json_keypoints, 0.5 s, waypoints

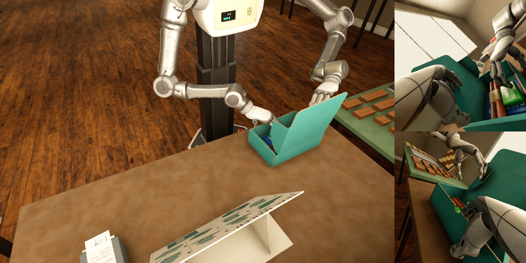R 469 -11 840, 13 24 -96, 73 63 25, 70, tips 12 8 134, 25 94 135, 6 95 135, -12 94 131. L 565 137 947, 41 -44 -80, -34 74 -58, 70, tips 12 -8 134, 25 -94 136, 6 -94 135, -12 -98 132. Base. Camera 1080 -537 1595, -68 21 -70, 37 93 -8
{"right": {"points": [453.9, -39.6, 955.7, 436.4, -39.9, 828.7, 502.5, 17.1, 851.5], "thumb": [11.6, 8.2, 134.2], "index": [24.5, 93.9, 135.0], "middle": [6.4, 95.3, 135.4], "ring": [-11.5, 94.1, 131.3]}, "left": {"points": [515.3, 190.2, 1043.0, 549.5, 170.4, 921.2, 580.3, 104.6, 973.4], "thumb": [11.7, -8.3, 133.9], "index": [25.2, -93.8, 135.8], "middle": [6.4, -94.2, 135.1], "ring": [-11.9, -97.5, 131.7]}, "base": [0.0, 0.0, 0.000]}

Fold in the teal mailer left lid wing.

{"right": {"points": [457.7, -37.7, 944.2, 435.5, -40.4, 818.3, 501.1, 15.8, 836.6], "thumb": [11.8, 8.5, 134.2], "index": [24.5, 93.8, 135.0], "middle": [5.2, 90.6, 137.4], "ring": [-12.2, 94.9, 130.5]}, "left": {"points": [515.3, 231.6, 1070.8, 520.2, 237.5, 942.9, 548.3, 157.3, 971.8], "thumb": [11.5, -8.2, 133.9], "index": [25.2, -94.1, 135.1], "ring": [-11.7, -95.0, 131.7]}}
